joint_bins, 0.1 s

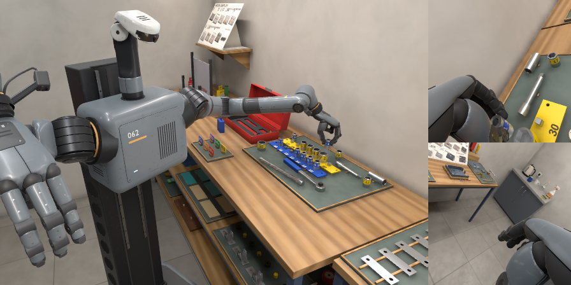R joints 121 123 -88 105 -76 86 -172, 424 -398 1199, 0 0 -100, 100 0 0, 96, tips 17 -13 122, 29 106 123, 6 107 125, -18 107 121. L joints -33 63 40 106 56 -66 25, 389 676 909, 3 1 -100, -83 -56 -3, 12, tips 14 -34 123, 25 -61 124, 6 -64 124, -13 -41 57. Torso joints 577. Base. Camera 801 -492 1453, -60 68 -42, 75 66 -2

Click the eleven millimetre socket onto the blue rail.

128 128 128 128 128 128 128 255 128 128 128 128 128 128 128 128 128 128 128 128 117 114 139 139 127 126 125 0 128 128 128 128 128 128 128 128 128 128 128 128 128 128 128 128
